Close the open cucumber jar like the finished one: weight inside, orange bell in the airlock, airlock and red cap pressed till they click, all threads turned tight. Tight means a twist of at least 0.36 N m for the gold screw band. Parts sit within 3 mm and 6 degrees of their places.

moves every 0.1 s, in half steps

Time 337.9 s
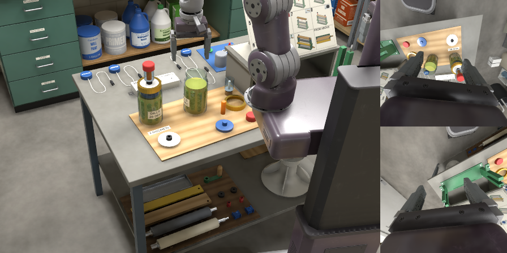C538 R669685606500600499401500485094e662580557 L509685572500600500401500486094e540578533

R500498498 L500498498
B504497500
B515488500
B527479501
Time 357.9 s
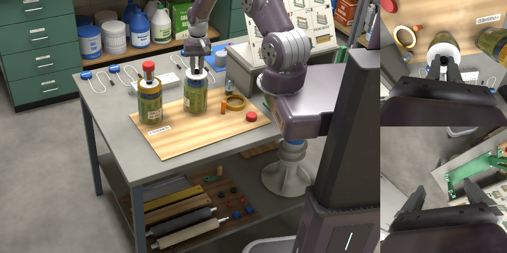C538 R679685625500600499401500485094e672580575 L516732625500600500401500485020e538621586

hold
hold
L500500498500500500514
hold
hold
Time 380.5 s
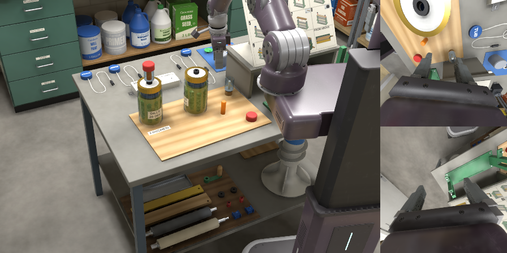C538 R679685625500600499401500485094e672580575 L539732641507600500490500600056e550625594

L561576553501468494500
L551574544503468495500
L541564535505470495500
L526550521503476497500
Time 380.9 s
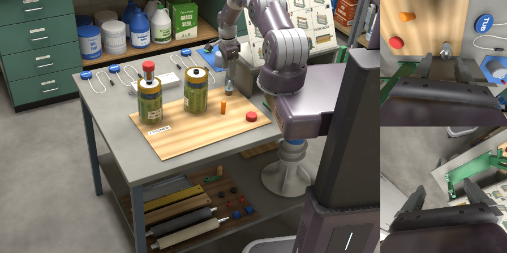C538 R679685625500600499401500485094e672580575 L550748651510599503467501594056e556643600

L512534509502484499500
L503518503502492499500
hold
hold
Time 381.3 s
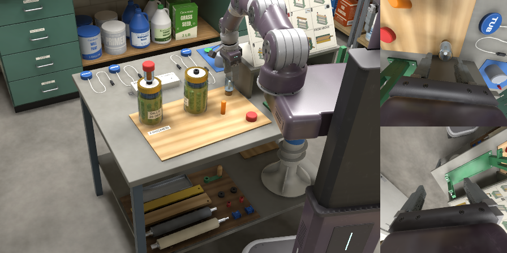C538 R679685625500600499401500485094e672580575 L552753653511599504460501592056e557648600

hold
hold
L496506499
L492516500
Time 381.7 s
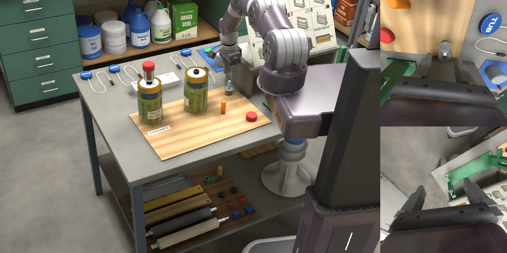C538 R679685625500600499401500485094e672580575 L552753653511599504460500592056e557649600

L494526500
L498532500
L500530498
L500520498
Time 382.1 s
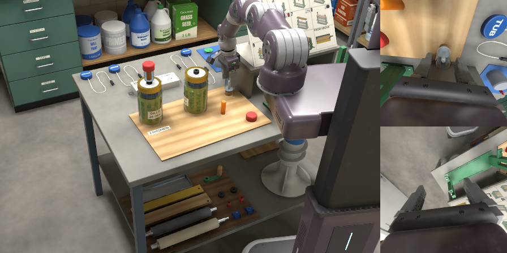C538 R679685625500600499401500485094e672580575 L551760653511599504460501592056e556656600

L500512498
L500506498
hold
hold
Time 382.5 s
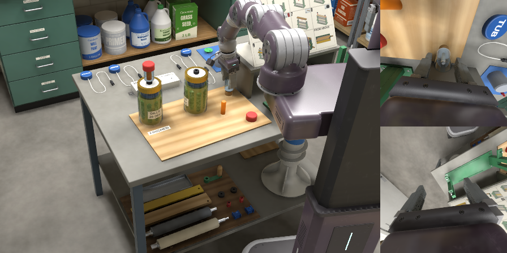C538 R679685625500600499401500485094e672580575 L551762653511599504460500592056e556659600

L499498498502500500466
hold
hold
hold
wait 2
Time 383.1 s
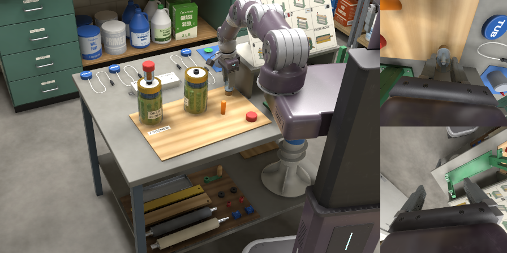C538 R679685625500600499401500485094e672580575 L551762653511599505460500592037e556658600

L501476496500494500500
L499450496500486500500
L490422489500484500500
L479404478498484500500
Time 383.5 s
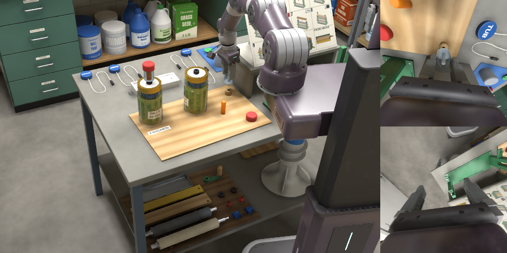C538 R679685625500600499401500485094e672580575 L549750652510599507451499587037e556647600

L467398469498486500500
L458400462498486500500
L453402459498484500500
L451406457498484500500
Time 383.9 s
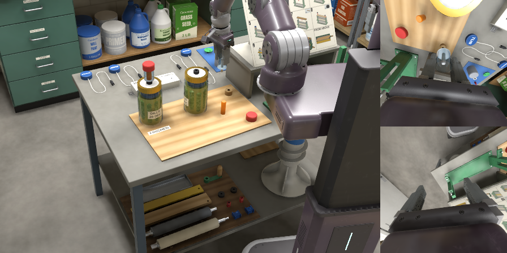C538 R679685625500600499401500485094e672580575 L540728644510599508441499581037e551624594

L449408456498486500500
L446412453498486500500
L439424447498484500500
L432438441498484500500
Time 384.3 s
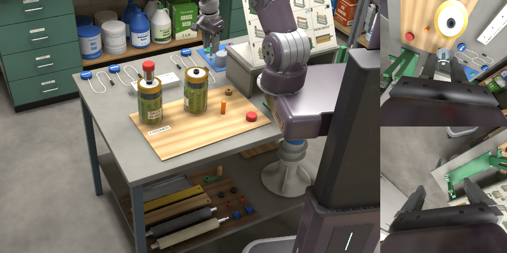C538 R679685625500600499401500485094e672580575 L527711634509599509432499574037e545608584

L434468442498484500500
L441494450498486501500
L461512467500490502500
L482518483500492500500
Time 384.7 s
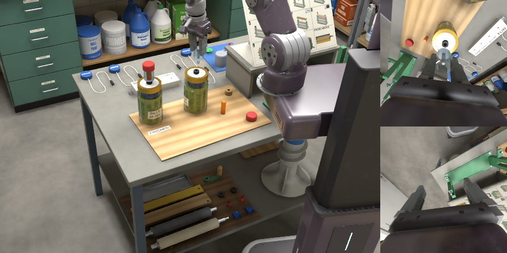C538 R679685625500600499401500485094e672580575 L516710626508599510426500567037e539605578

L494514492
hold
hold
hold
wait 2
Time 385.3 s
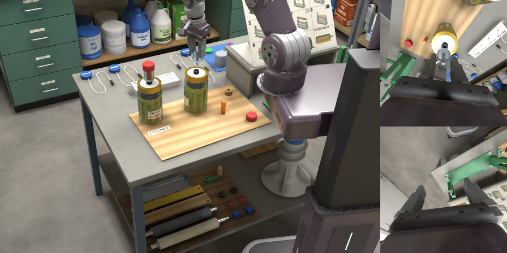C538 R679685625500600499401500485094e672580575 L516712625508599509425500566037e538606578

L500498498
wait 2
L499504498
L496512499
L496520499
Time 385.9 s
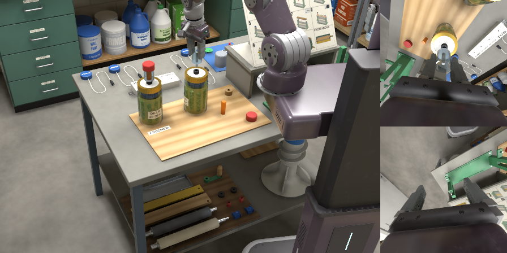C538 R679685625500600499401500485094e672580575 L515714625508599509425500566037e538607578

L498526500
L500520498
L502512499
hold
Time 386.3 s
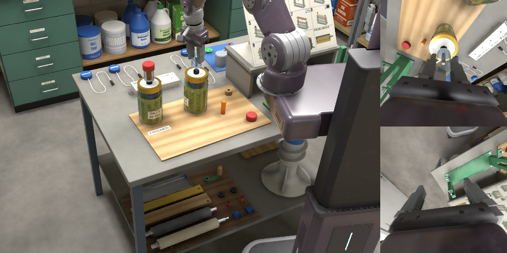C538 R679685625500600499401500485094e672580575 L515718625508599509425500566037e537610580

L500498498
hold
L500498498
L500500498
L500510498
L500518498
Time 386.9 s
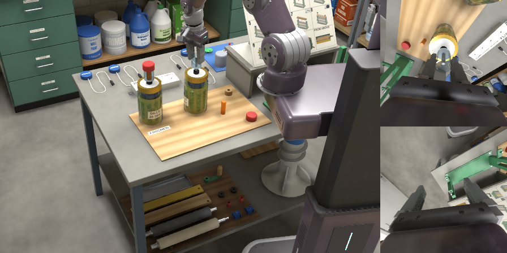C538 R679685625500600499401500485094e672580575 L515719625508599509425500566037e536611580

L500520498
L500516498
L500520498
L500524498
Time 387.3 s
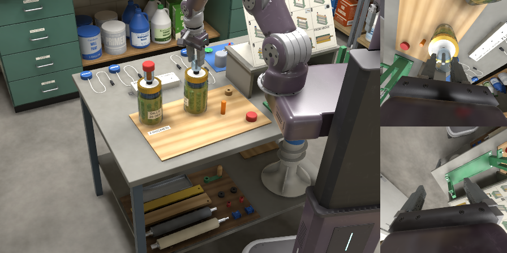C538 R680685624500600499401500485094e672580575 L515721625508599510425500566037e536613581

L500524498
hold
hold
L499514498
L499504498
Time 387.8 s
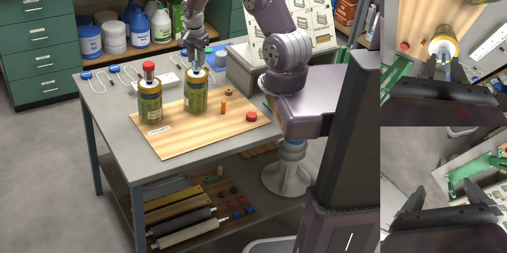C538 R680685625500600499401500485094e672580575 L515721625508599510425500566037e536613581

L498498500
L500496498
L500496498
hold
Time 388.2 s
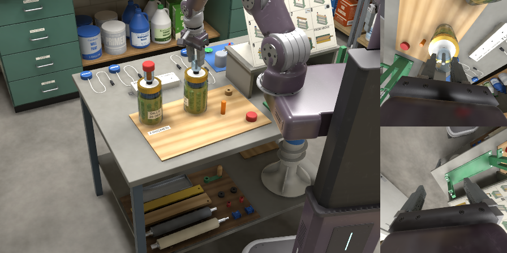C538 R679685625500600499401500485094e672580575 L515721625508599510425500566037e536612581

hold
hold
L500496498500500500513
hold
hold
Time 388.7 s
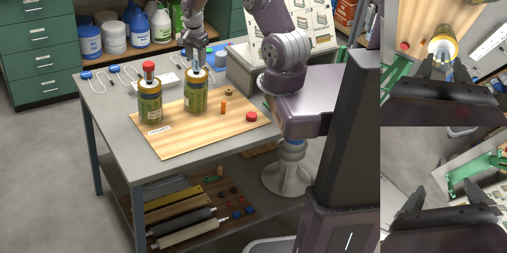C538 R679685625500600499401500485094e672580575 L515721626508599510425500566050e536612581

hold
hold
hold
L500476498498492501500
L505454495497486503500
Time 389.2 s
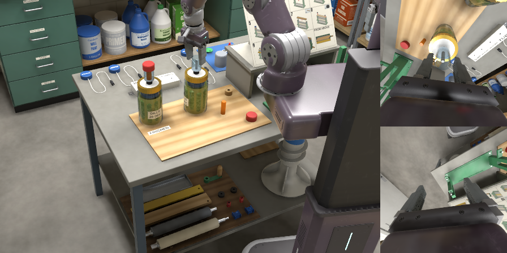C538 R679685625500600499401500485094e672580575 L515718625507599509422500563050e537611580

L526446488497486503500
L553452478497486503488
L575476472495484503500
L586506470496484501500
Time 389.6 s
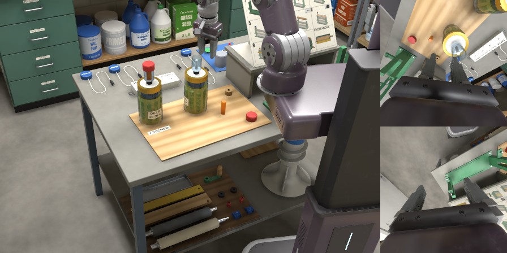C538 R679685625500600499401500485094e672580575 L528711621503600507416499554038e545601577

L578546477496484501500
L560578484496486501500
L544596491496486501500
L530602497496484501500
